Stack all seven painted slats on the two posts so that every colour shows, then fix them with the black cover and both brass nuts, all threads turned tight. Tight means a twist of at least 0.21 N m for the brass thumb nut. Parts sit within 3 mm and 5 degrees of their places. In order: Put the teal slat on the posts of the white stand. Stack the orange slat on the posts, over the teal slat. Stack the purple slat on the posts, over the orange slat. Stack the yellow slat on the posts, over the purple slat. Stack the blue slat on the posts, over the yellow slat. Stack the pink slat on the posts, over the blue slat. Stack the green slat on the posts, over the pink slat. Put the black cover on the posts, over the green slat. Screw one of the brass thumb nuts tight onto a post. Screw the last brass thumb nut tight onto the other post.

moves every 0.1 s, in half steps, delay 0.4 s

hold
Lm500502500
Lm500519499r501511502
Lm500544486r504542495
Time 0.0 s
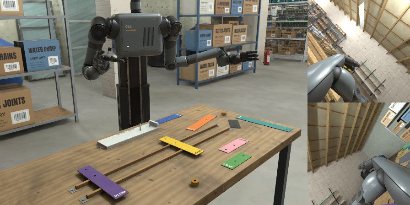C516 R453534564575493434436464432096t517487622i529606624m506607625r482607621e398567689 L643551684504491400402520495096t517513622i529394624m506393625r482393621e529567735

Li500501500m500555464r505563468
Lm500541457r504551450
Lm500518469r501523457
hold
Lm500501494r500501493
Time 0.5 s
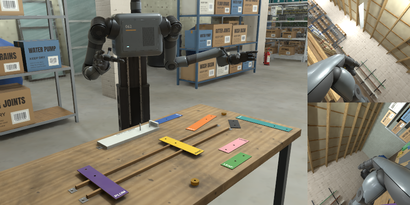C516 R453534564575493434436464432096t517487622i529606624m506607625r482607621e398567689 L643551684504491400402520495085t517513622i529394624m506427617r485423620e529567735

Lm500500496r500500495
B500500495
B500500481
R498500500 L500500498 B500500462
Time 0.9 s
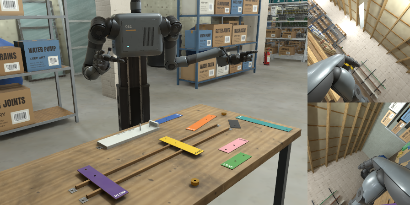C516 R453534564575493434436464432096t517487622i529606624m506607625r482607621e398567689 L643551684504491400402520495071t517513622i529395624m506456579r487460571e529567735

B500500445
L498498496 B500500438
R496500500 L498498496 B500500439
B500500446
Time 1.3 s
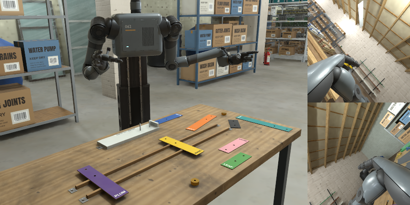C516 R448534565572493431434464434096t517487622i529606624m506607625r482607621e398567691 L643551678500491400402520498071t517513622i529395624m506456575r487460567e529567734

B500500458
R504500500 B500500475
L502502504 B502500491
B511500494
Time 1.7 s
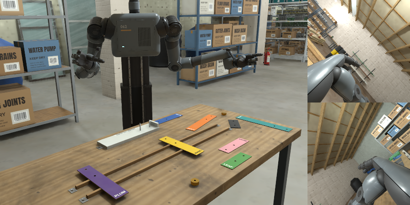C516 R424534571559493419423464447096t517487622i529606623m506607625r482607621e398567704 L636551646482491402403520516071t517513622i529395624m506456575r487460567e535567723

R502500498 B525500485
B538499473
L497502482 B548498464
R495506488 B556498460
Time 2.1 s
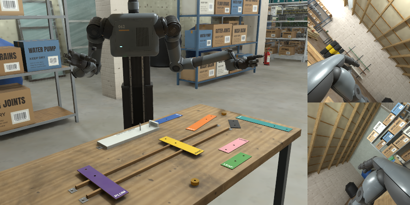C516 R416534574553493416420464452096t517487622i529606623m506607625r482607621e399567710 L633551635475491403405520522071t517513622i529395624m506456575r487460567e538567717

B559498460
B558498462
B554498463
B544499470
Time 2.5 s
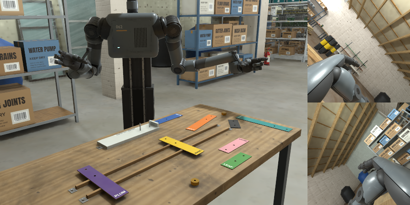C516 R406534561545493411416464460096t517487622i529606623m506607625r482607621e401567700 L627551603467491406407520531071t517513622i529395624m506456575r487460567e539567697

R502498504 B534499477
B521499486
L503498512
R503494510
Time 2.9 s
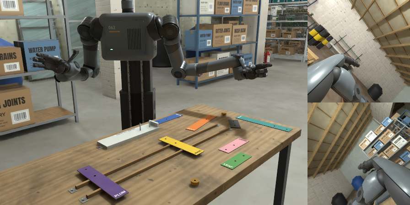C516 R390534544535493407412464470096t517487622i529606623m506607625r482607621e401567683 L614551559456492411411520542071t517513622i529395624m506456575r487460567e538567663

hold
L502498502
R498504494
hold
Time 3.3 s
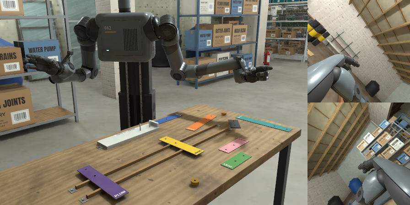C516 R385534539532493405411464473096t517487622i529606623m506607625r482607621e401567676 L610551547453492412413520545071t517513622i529395624m506456575r487460567e537567650

hold
hold
hold
hold
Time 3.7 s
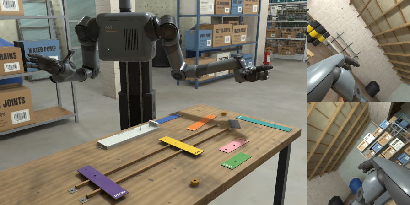C516 R386534540532493405411464473096t517487622i529606623m506607625r482607621e401567676 L610551548453491412413520544071t517513622i529395624m506456575r487460567e537567650

L502506504506494496500t500496501i499509501
L505512512517488493500t500491502i499514502
L510520525527480490500t500490501i499515497
L516526533535472489500t500488500i499513492
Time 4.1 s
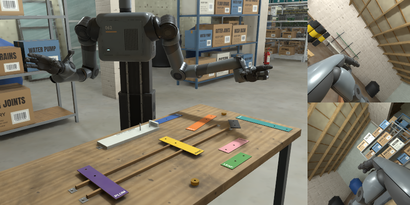C516 R386534540532493405411464473096t517487622i529606623m506607625r482607621e401567676 L610551549453491412413520544071t517513622i529395624m506456575r487460567e537567650

L516524531535472489500t500489495i500506494
L512522525531476490500t500488489i500504493
L510522521529480492500t500488496i499507498m500500499r500500499e503456544
L509520519527480494500t500500498i500502497e479498510
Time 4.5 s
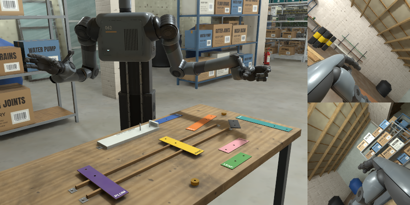C516 R386534540532493405411464473096t517487622i529606623m506607625r482607621e401567676 L612555552464507407409519537053t517503624i527412623m506456575r487460567e536563656

L510520521529478494500t500499499i500501500e454536478
L510522523530476496500t500492497i499508498m500500498r500499498e445554458
L514530527536472497500t500500496i500498499m500500501r500500501e453546456
L516534529542468497500t500496500i500504498m500500499r500500499e471532466
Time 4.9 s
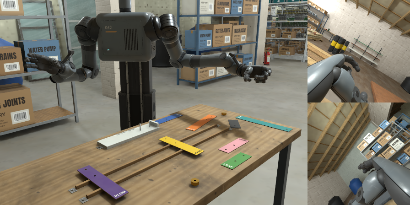C516 R386534540532493405411464473096t517487622i529606623m506607625r482607621e401567676 L616561558481531407405518525033t517488617i527420616m506456575r487460567e537552670

L520534532544468499500t500505498i501494500m500500501r500500501e488520475
L520532532544468501500e507510485
L520534530544468503500e523506488
L520534530544468505500
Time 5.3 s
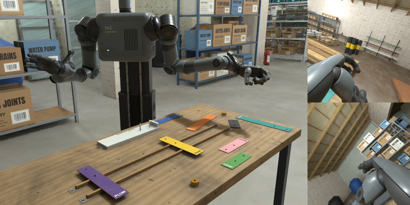C516 R385534540532493405411464473096t517487622i529606623m506607625r482607621e401567676 L619567563499554416402517511030t517486614i527422614m506456574r487460566e527561663

L520534528544468507500e525522456
L520534528543468509500
L520536528543468513500
L520536526543468515500
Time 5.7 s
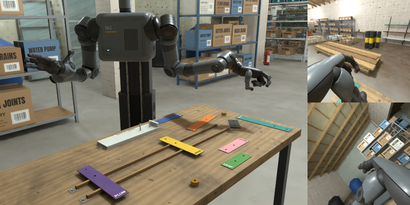C516 R386534540532493405411464473096t517487622i529606623m506607625r482607621e401567676 L623575571516578440401514492035t517489613i527418614m506456575r487460566e527563660

L520536526543470517500
L522538526541470519500
L522538526539468521500
L522538524538468523500
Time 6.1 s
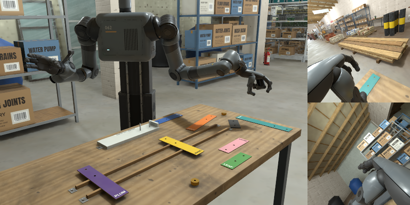C516 R385534540532493405411464473096t517487622i529606623m506607625r482607621e401567676 L628583578520594472405512472036t517490613i527418614m506456575r487460566e535567650

L522540524538470525500
L520542522536470525500
L519546519534470527500
L517548515532470529500
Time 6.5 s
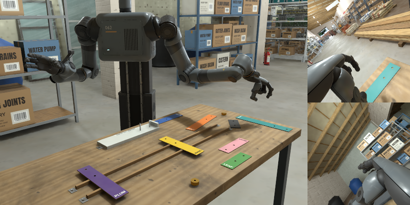C516 R386534540532493405411464473096t517487622i529606623m506607625r482607621e401567676 L633592585508599506412510453036t517490613i527418614m506456575r487460566e547568639

L511544509526474526500
L506536502518480521500
L500528500513486515500
L498520500509490509500
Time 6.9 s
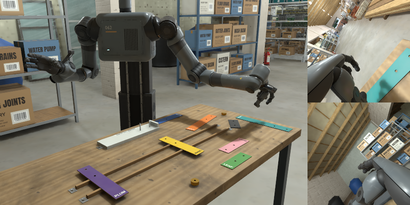C516 R386534540532493405411464473096t517487622i529606623m506607625r482607621e401567676 L637602591485594532424509436036t517490613i527418614m506456575r487460566e558565624

L500510500506496504500
hold
L500500502500500500500
hold
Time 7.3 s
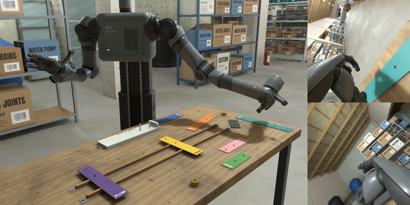C516 R386534540532493405411464473096t517487622i529606623m506607625r482607621e401567676 L637609592466585540433508426036t517490613i527418614m506456575r487460566e565560609

hold
hold
L498514498
L498526494
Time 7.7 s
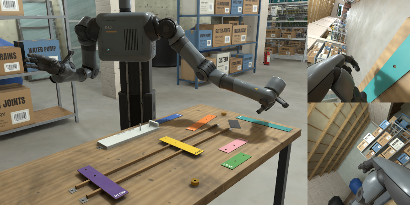C516 R386534540532493405411464473096t517487622i529606623m506607625r482607621e401567676 L638609592464584541433508426036t517490613i527418614m506456575r487460566e565559607

L498532494500502500500
L498536494
L498536494
L498534494498502500500
L500528496
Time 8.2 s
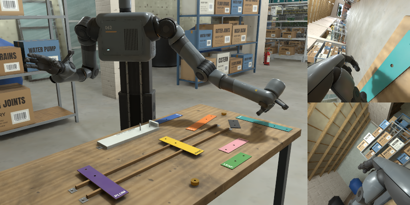C516 R386534540532493405411464473096t517487622i529606623m506607625r482607621e401567676 L637612592464584541434509426036t517490613i527418614m506456575r487460566e565559605

L500522498
L500514500
L500508500
L500506500500500500500
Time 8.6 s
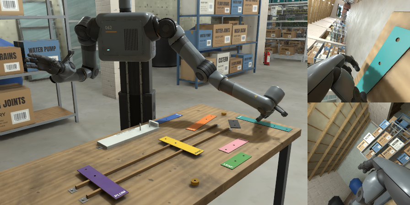C516 R386534540532493405411464473096t517487622i529606623m506607625r482607621e401567676 L637620590465584542432508427036t517490613i527418614m506456575r487460566e565558602

hold
hold
L500508500t501497496i500503496
Lt501491495i500508495
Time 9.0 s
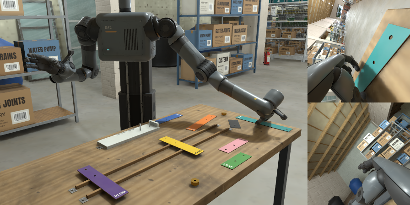C516 R385534540532493405411464473096t517487622i529606623m506607625r482607621e401567676 L637623590465584541432508427036t517490613i527418614m506456575r487460566e565558600

L500508500t501488496i499512496
L500506500t500497500i500502500
Lt500497499i500503499m500500498r500500498
Lt500496498i500504498m500500497r500500497
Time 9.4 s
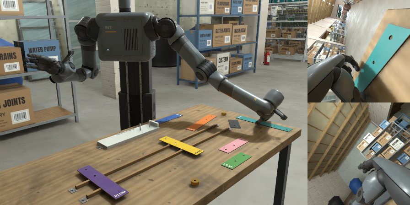C516 R385534540532493405411464473096t517487622i529606623m506607625r482607621e401567676 L637623590466584542432509427035t517489612i527419613m506456575r487460566e565558599

Lt500494498i499506498m500500497
Lt501493498i500507498m500500497r500500497
Lt501492498m500500497r500500497
Li499508498m500500497
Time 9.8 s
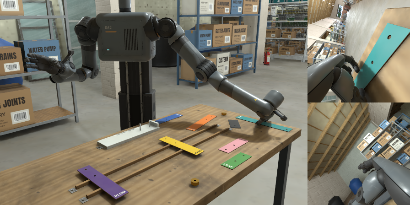C516 R385534540532493405411464473096t517487622i529606623m506607625r482607621e401567676 L637624590466584542432509427026t517483609i527424610m506456574r487460566e565558599

Lt501491498i499509498m500500497r500500497
L500498500t501490498m500500497r500499498
L500488498500502502500i499510497
L500456500500510500500t502489498r500499499
L498422500500520500500i499511496m500500499
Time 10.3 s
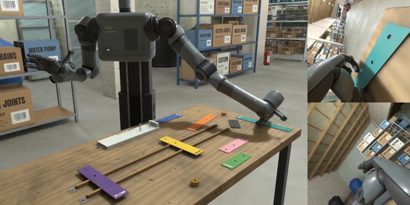C516 R385534540532493405411464473096t517487622i529606623m506607625r482607621e401567676 L637624590466584542432509427026t517483608i527424609m506456569r487460561e565558599

L490414499500536500500t502488497i499512496e491520586
L476424494500548500500e485518593
L457444487500552500500t502487496i499513495m500500499r500499499e475516588
L441460479500554500500
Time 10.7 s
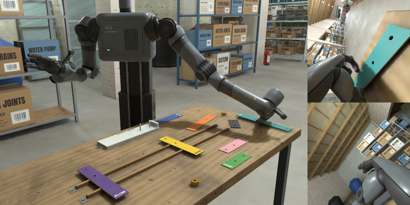C516 R386534540532493405411464473096t517487622i529606623m506607625r482607621e401567676 L637620590467584543430508429026t516483608i527424609m506456566r487459559e564559603

L432474475500554500500t503485496i499514494m500499499r500499499
L428484472500554500500
L426492472502554500500
L426498474502554500500
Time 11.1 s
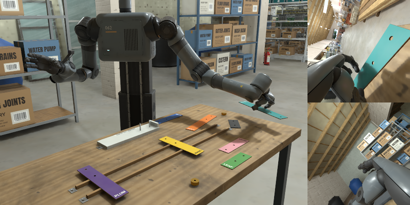C516 R386534540532493405411464473096t517487622i529606623m506607625r482607621e401567676 L632604588483584551410508456026t516483608i527424609m506456565r487458558e560563622

L426500474500554502500e483482565
L428500472500554502500e489476563
L428502472500554500500e492474558
L428502474498554500500e496470556
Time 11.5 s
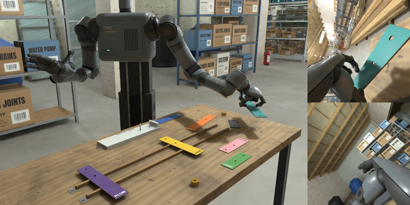C516 R385534540532493405411464473096t517487622i529606623m506607625r482607621e401567676 L617600583506584554400509497026t516482608i527424609m506455564r486457557e553565638

L428500474500554500500e500466552
L428500474500554500500e505462544
L428502474500554502500e511458543
L428502476500554502500e515456537
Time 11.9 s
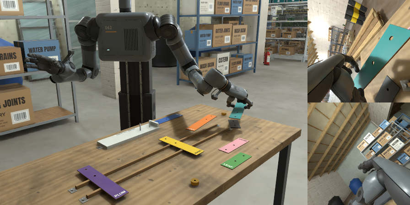C516 R386534540532493405411464473096t517487622i529606623m506607625r482607621e401567676 L601600577527584548408509538026t516482608i527424609m506455564r486457557e550560652

L427502478500556500500e520452534
L427502480500556500500e522450528
L427502482500556500500e524450524
L427502482498556502500e527450518
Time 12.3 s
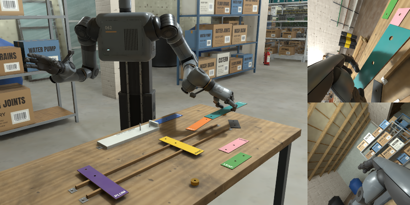C516 R386534540532493405411464473096t517487622i529606623m506607625r482607621e401567676 L585600571544584533431508572026t516482608i527424609m506455564r486457557e551552662

L427502486500554502500e529452512
L427502488500556500500e532454504
L427502490500556500500e534454501
L426502494500556500500e533458494
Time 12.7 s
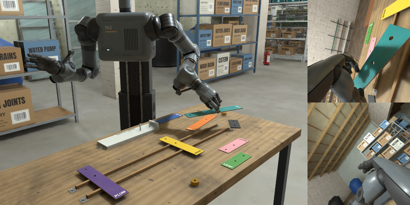C516 R386534540532493405411464473096t517487622i529606623m506607625r482607621e401567676 L569600566554583512467508594026t516482608i527424609m506455564r486457557e555541668

L426502494500556500500t504486496i499515494m500500499r500500499e537460489
L428502497500556502500
L428502499500556502500
L428504497500556500500
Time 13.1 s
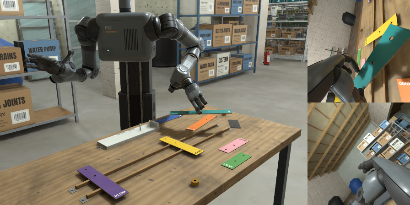C516 R386534540532493405411464473096t517487622i529606623m506607625r482607621e401567676 L552600563554584489507508599026t516482608i527424609m506455564r486457557e562532670

L428504497502556500500
L428504497502556500500
L428502495500556500500
L428502495500556500500e548488419
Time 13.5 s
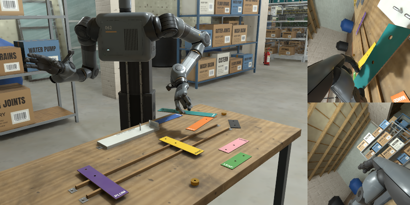C516 R386534540532493405411464473096t517487622i529606623m506607625r482607621e401567676 L535599562544584468547509588026t517483608i527424609m506455564r486457557e569524667

L428502495500556500500e550488401
L428504493500556500500
L428502493500556500500
L428502493502556500500
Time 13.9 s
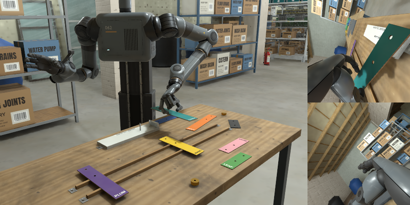C516 R386534540532493405411464473096t517487622i529606623m506607625r482607621e401567676 L519600561528584453579508561026t518483608i527424609m506455564r486457557e578521656

L433502491502552500500
L438502491500548500500
L444500492500544500500
L452500492500540498500
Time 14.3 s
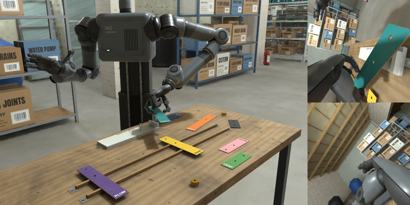C516 R386534540532493405411464473096t517487622i529606623m506607625r482607621e401568676 L502600561506584445597508523026t518483608i527424609m506455564r486457557e587519633

L457502491500536498500
L457502491502534500500
L456502493502534500500
L456504495500534500500
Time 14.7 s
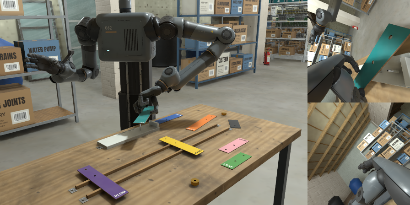C516 R386534540532493405411464473096t517487622i529606623m506607625r482607621e401568676 L487600560486584447599509487026t518483608i527424609m506455564r486457557e589518608

L456506495500536500500
L458508495500534498500
L464514495500532498500
L480518496500524500500
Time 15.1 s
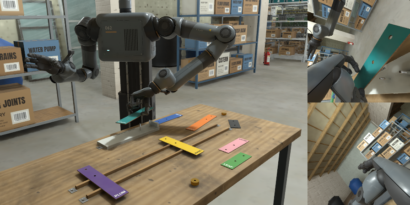C516 R386534540532493405411464473096t517487622i529606623m506607625r482607621e401568676 L477600559472584453592509461026t518483608i527424609m506455564r486457557e584516588

L496518498500516500500
L502510500
hold
hold
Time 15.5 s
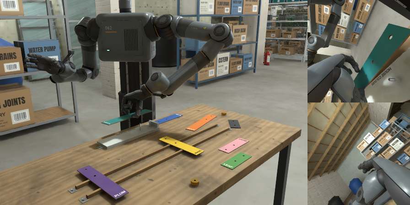C516 R385534540532493405411464473096t517487622i529606623m506607625r482607621e401568676 L468603559462584461579508439026t518483608i527424609m506455564r486457557e575513570

hold
L503506488502502498500
L508512479504502498500
L510514475506502498500
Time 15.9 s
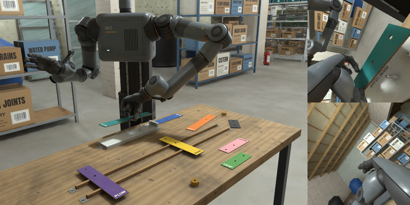C516 R386534540532493405411464473096t517487622i529606623m506607625r482607621e401568676 L467605558459584464574508434026t518483608i527424609m506455564r486457557e573514568

L510514473506500498500
L508516481
L505514490
L502510496
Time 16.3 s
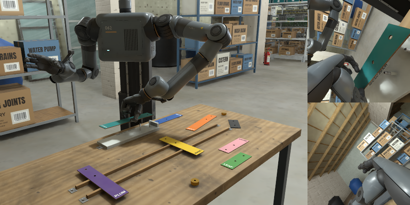C516 R385534540532493405411464473096t517487622i529606623m506607625r482607621e401568676 L468606556459585466574509433026t518483608i527424609m506455564r486457557e572513566

L500506500
hold
hold
hold
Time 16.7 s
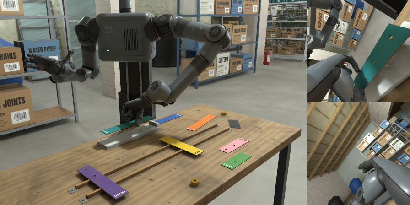C516 R386534540532493405411464473096t517487622i529606623m506607625r482607621e401568676 L470610552460586468574510433026t518483608i527424609m506455564r486457557e571514565

L500502500
L500504500500502500500
L500506500
L500512500
L500522500
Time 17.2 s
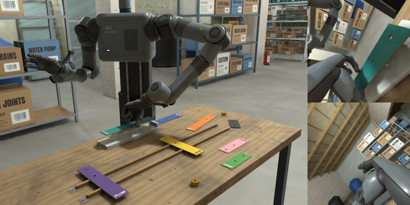C516 R386534540532493405411464473096t517487622i529606623m506607625r482607621e401568676 L470611552460586468574510434026t518483608i527424609m506455564r486457557e571515565

L500532500
L500536500
L500536500
L500522500
